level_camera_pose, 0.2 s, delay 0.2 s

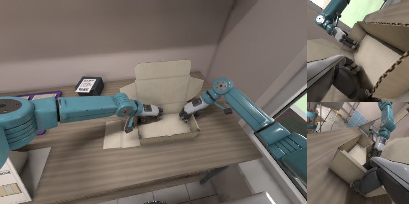R 176 529 362, 0 100 0, -100 0 -9, 7, tips 17 33 124, 22 53 125, 4 58 124. L -12 536 377, -1 96 29, -96 7 -27, 61, tips 15 -9 125, 21 -84 125, 4 -85 125. Base. Head -11 48. Camera 557, 0 74 67, 100 0 0
R544632340500600500400500491007t500500500i500500500m500500500 L497634344499596529404507473061t500500500i500500500m500500500 B500500500 E500500

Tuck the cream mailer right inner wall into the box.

R544632340500600500400500491000t500510497i499491496 L497630340500596529404508473059t501499501m500501500
